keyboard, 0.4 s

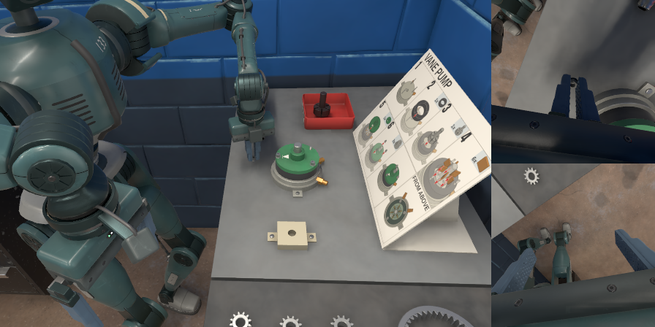R -180 391 235, 0 100 0, -37 0 -93, 110. L -13 601 721, 0 100 -1, 97 0 25, 9. Base. Camera 636, -4 66 75, 100 6 0

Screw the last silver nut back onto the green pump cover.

L> d33 r77 s4 q37 x9
